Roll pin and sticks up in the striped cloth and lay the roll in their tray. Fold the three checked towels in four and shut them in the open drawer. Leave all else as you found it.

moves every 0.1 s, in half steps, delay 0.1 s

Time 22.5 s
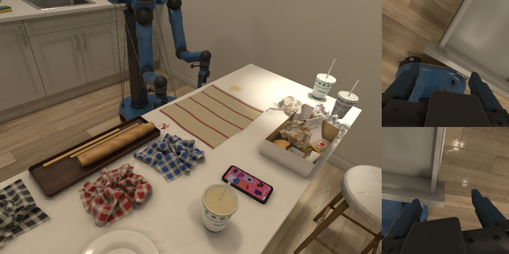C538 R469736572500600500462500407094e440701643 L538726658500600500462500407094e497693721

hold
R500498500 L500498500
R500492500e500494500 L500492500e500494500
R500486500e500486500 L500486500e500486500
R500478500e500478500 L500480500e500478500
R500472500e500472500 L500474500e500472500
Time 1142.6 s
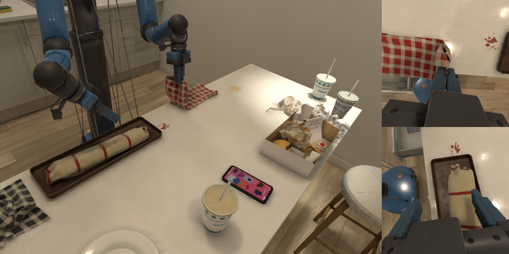C538 R439631424548578539572490432094e383600474 L499630491508597476428489431007e457607569

L534490532488502501500
L534494534488500503500
L534500536490502507500
L532504536491502511500
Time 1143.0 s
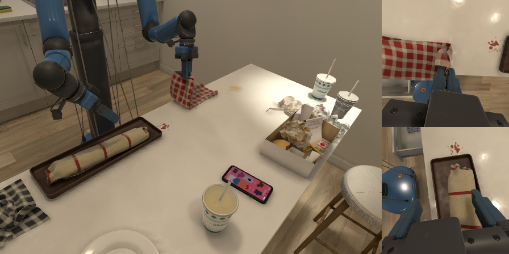C538 R439631424548578539572490432094e383600474 L507628498507594467428482433007e458608574

L532508536491502513500
L534512534493502512500
L534514534493504512500
L534516534491504513500
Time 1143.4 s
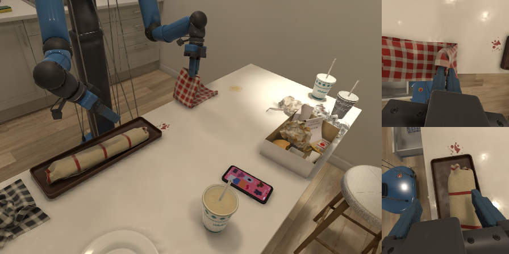C538 R439631424548578539572490431094e383600474 L514631506497592461429471436007e462608578

L532520532491502515500
L530520530491502515500
L530524530493502514500
L530528528495502514500
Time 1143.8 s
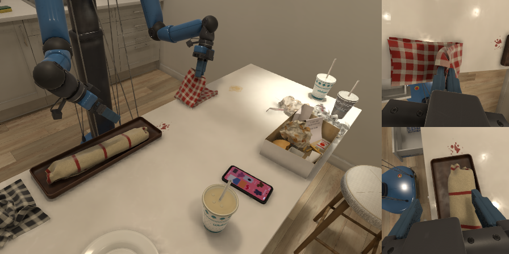C538 R439631424548578539572490432094e383600474 L521635513486588455431459441007e466608581

L527532527495504514500
L525536527495504514500
L523538525495502514500
L521534521497502514500
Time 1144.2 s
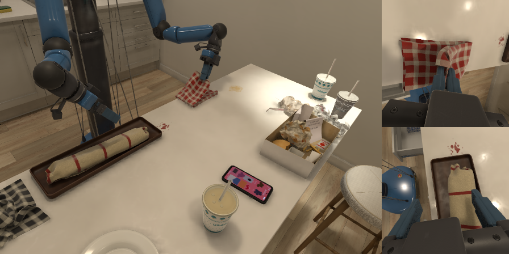C538 R439631424548578539572490431094e383600474 L527643519475584452435448444007e471606582

L517532519497502512500
L515532517499500510500
L513532515498500508500
L513528511498500506500
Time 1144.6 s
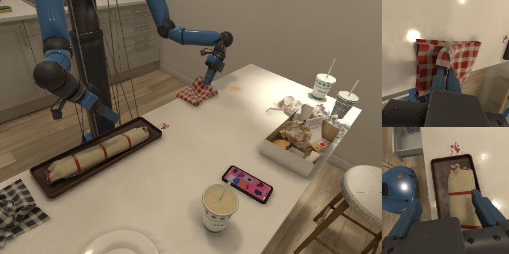C538 R439631424548578539572490432094e383600474 L531650523467580450440441446007e477604582

L509524510500500506500
L504516506500500504500
hold
L500502502500500500500
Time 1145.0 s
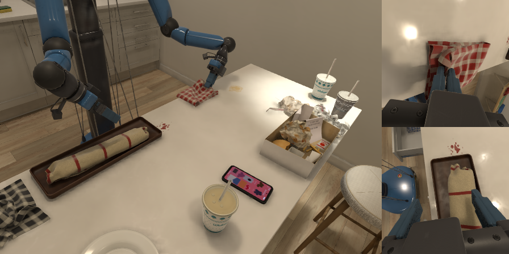C538 R439631424548578539572490432094e383600474 L532655525463578450442439447007e479603582

hold
hold
hold
L502500504
L504502506500500500512
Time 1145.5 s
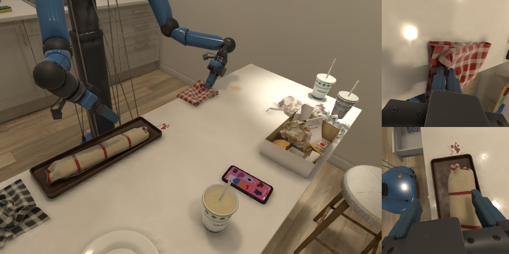C538 R439631424548578539572490432094e383600474 L533655525463578450442439447007e479602582

L502502506
hold
L500500500
hold
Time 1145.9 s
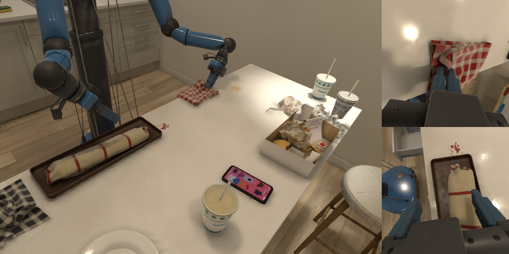C538 R439631424548578539572490432094e383600474 L533656526463578450442439447019e480602582

hold
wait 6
L504500506504500498500
L509500510508500494500
L515500515511498489500
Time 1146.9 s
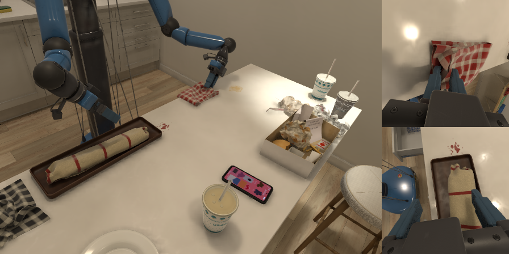C538 R439631424548578539572490432094e383600474 L534656527465580451441440446019e480602582

L519500523515498485500
L526496529515498483500
L530488530515500481500
L525470527515506483500
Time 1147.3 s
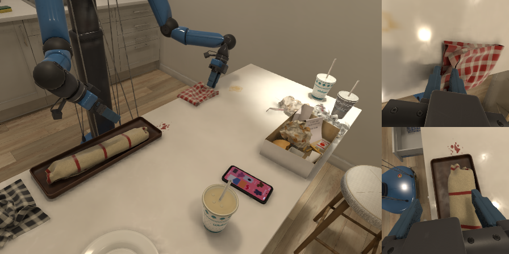C538 R439631424548578539572490432094e383600474 L539655532475588460436454439019e478603583

L517452519511514485531
L511450509507520484500
L502460506505524484500
L496470502505526484500
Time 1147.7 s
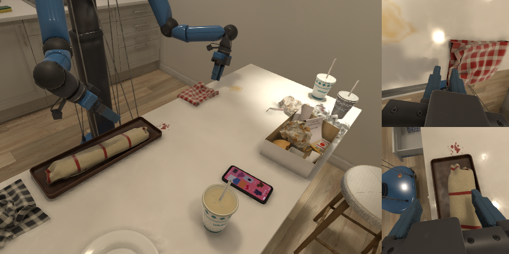C538 R439631424548578539572490432094e383600474 L542646535482593469424467444022e479603582

L494476500503528482500
L492480500501528480500
L490482503499528480500
L488484501499528482500
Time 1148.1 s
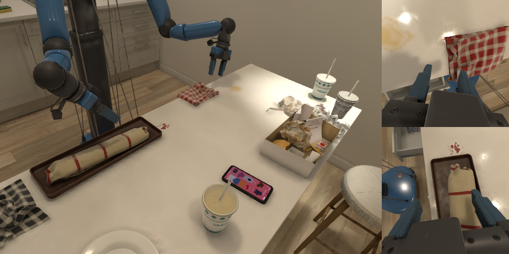C538 R439631424548578539572490432094e383600474 L541641536490596473410480461050e475605582

L486486501501526482500
L484490501501526482500
L486492499501528480500
L486494499501528480500
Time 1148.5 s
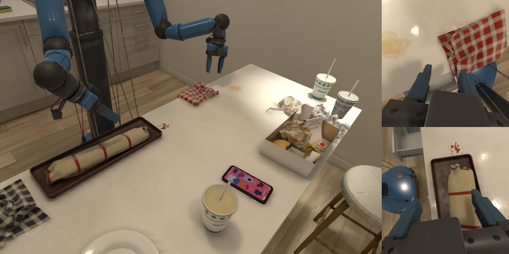C538 R439631424548578539572490432094e383600474 L538638536499597475402494481050e469607583

L484496499501528482500
L484498499501528484500
L484498497503528484500
L484500497505528484500
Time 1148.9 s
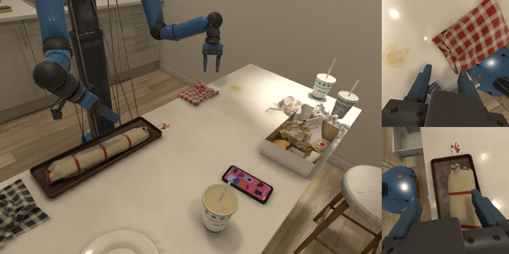C538 R439631424548578539572490432094e383600474 L534637535507597475400508503050e463609584

L484500497505528484500
L482500497505530486500
L480498497505530486500
L480500495505528484500
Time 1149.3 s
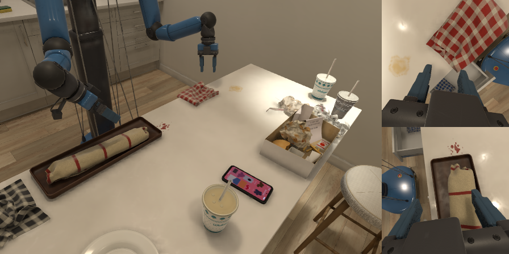C538 R439631424548578539572490432094e383600474 L531637535513596477405519526050e458610586

L480500493503528484500
L478500493505530486500
L478498493505530486500
L478498493505528484500
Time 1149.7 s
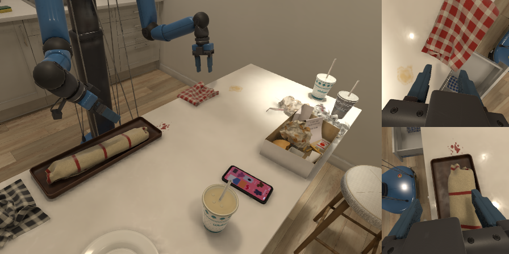C538 R439631424548578539572490432094e383600474 L526637533519595477416528547050e453611588

L478500493505528486500
L480500493503524488500
L486500497502516492500
L492498498500508496500
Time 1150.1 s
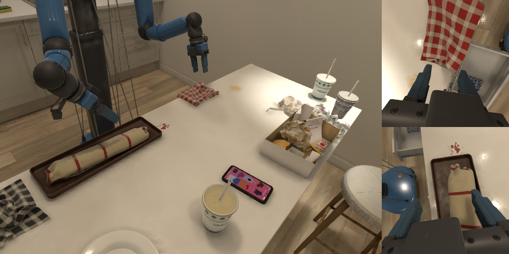C538 R439631424548578539572490432094e383600474 L521637532525594476430534563050e448612591

hold
L500500500
hold
L500500500500500500515
L494502502498500496500
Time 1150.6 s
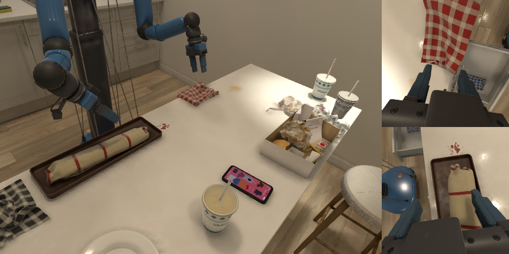C538 R439631424548578539572490432094e383600474 L521637532525594475432535564050e447612591

L488506503494500492500
L482510503487500487500
L478514505483500483500
L476516505483500483500
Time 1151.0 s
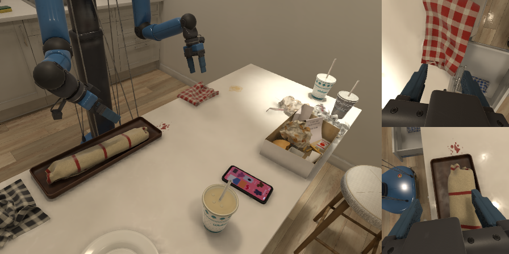C538 R439631424548578539572490432094e383600474 L518639532532590469435544562065e438613598

L476518503483500483515
L478520499483500481500
L480522497483500481500
L480528497483500483500
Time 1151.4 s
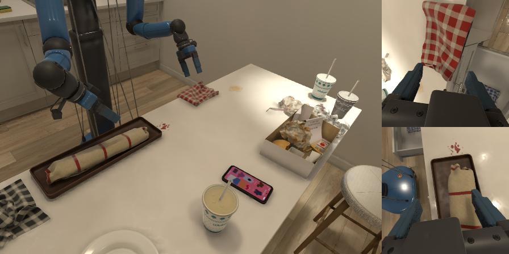C538 R439631424548578539572490432094e383600474 L513643532544580458442560555080e426611609

L478530497483500483500
L478532495483500483500
L480534495483500481500
L484532493483500483500
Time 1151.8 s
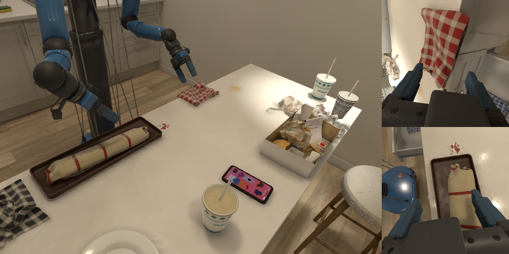C538 R439631424548578539572490432094e383600474 L509650531553567449451574546080e419608618

L490530493483500483500
L499528488485500485500
L505522484487500489500
L509516483491500490500
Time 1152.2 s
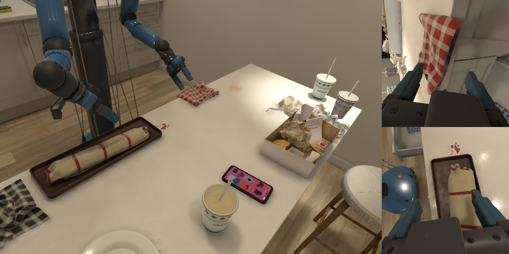C538 R439631424548578539572490432094e383600474 L507657529561554442460584537080e419607620

L507512488494500492500
L504504494
hold
L500500500
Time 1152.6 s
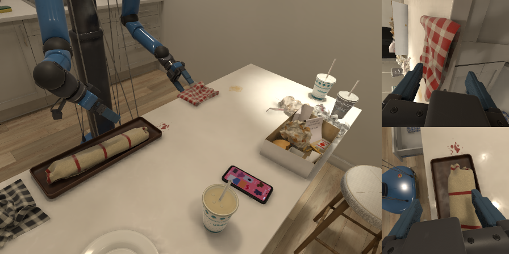C538 R439631424548578539572490432094e383600474 L508659527563549440464587533080e420608619

hold
hold
L508500494
L517500485
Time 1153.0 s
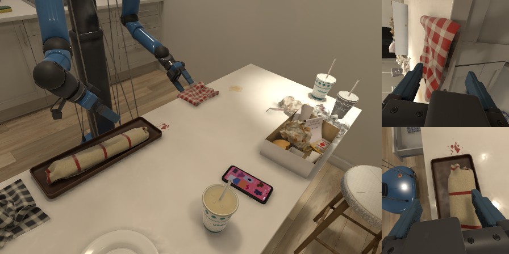C538 R439631424548578539572490432094e383600474 L509659527563549440464587534080e420608618

L523498481
L523498479500500500495
L519500481
L515500485500500500492
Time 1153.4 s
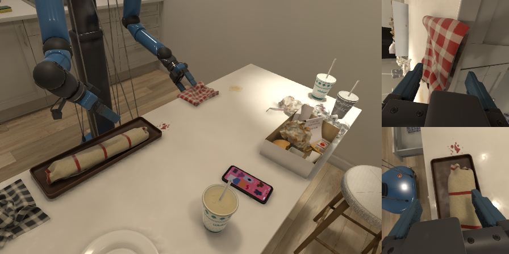C538 R439631424548578539572490431094e383600474 L513659522563549440464587534080e424610614

L511500489
L508498494500500500492
L504496498
L502496500500500500492
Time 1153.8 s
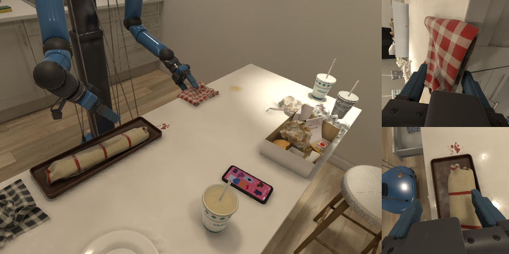C538 R439631424548578539572490432094e383600474 L516659520563549440464587534064e426610612

L498494502
L496492502500500500491
L496494502
L496494504500500500493
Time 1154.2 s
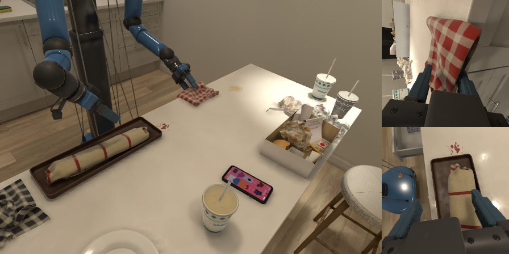C538 R439631424548578539572490432094e383600474 L515657520563549440464587534047e425610613

L496494504
L496496504500500500492
hold
L498500502500500500492
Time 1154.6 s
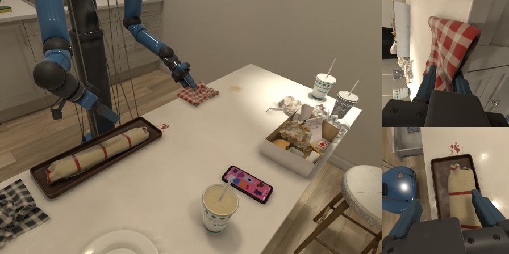C538 R439631424548578539572490432094e383600474 L514657521563549440464587534032e424610614

L496502504
L496502504500500500492
L496504502
L496506502500500500493
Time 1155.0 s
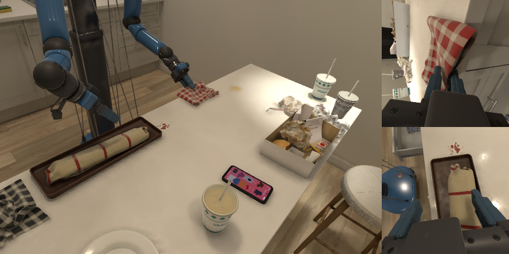C538 R439631424548578539572490432094e383600474 L514657522563549440464587534016e424610614

L496508504
L498508504500500500497
L498506502
L498502502500500500497
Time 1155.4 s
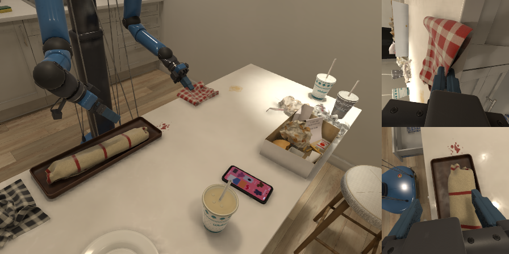C538 R439631424548578539572490432094e383600474 L513659522563549440464587534006e424610614

hold
L500500500
hold
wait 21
L500492500502500502500
